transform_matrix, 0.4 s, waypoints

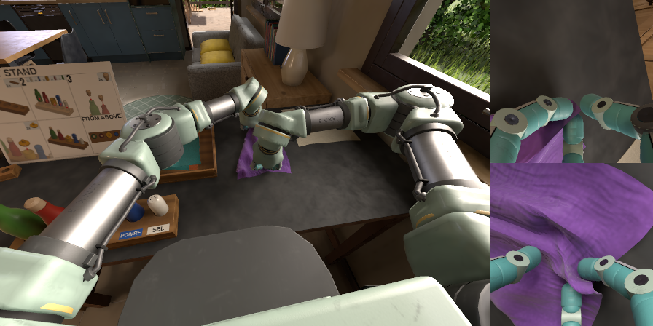R 491 -152 18, 37 -8 -93, -91 16 -38, 29, tips 0 -37 147, 13 7 147, -13 7 146. L 695 -145 39, 56 -14 -81, 83 9 56, 7, tips 0 17 147, 8 -3 146, -8 -3 146. Base. Head -10 48. Camera 104 -16 478, 65 -11 -75, -17 -98 0
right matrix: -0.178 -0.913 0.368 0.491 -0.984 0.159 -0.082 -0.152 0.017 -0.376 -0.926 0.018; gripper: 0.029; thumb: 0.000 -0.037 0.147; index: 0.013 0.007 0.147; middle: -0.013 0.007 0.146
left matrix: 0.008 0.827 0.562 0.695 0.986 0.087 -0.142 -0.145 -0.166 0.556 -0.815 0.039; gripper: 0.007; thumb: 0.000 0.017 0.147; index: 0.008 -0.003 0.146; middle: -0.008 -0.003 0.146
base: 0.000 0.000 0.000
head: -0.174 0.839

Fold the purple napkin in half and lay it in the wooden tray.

right matrix: -0.178 -0.913 0.367 0.485 -0.984 0.159 -0.082 -0.151 0.017 -0.376 -0.926 0.019; middle: -0.013 0.008 0.146
left gripper: 0.000; thumb: 0.000 0.017 0.146; index: 0.004 -0.002 0.145; middle: -0.004 -0.002 0.144
head: -0.176 0.839
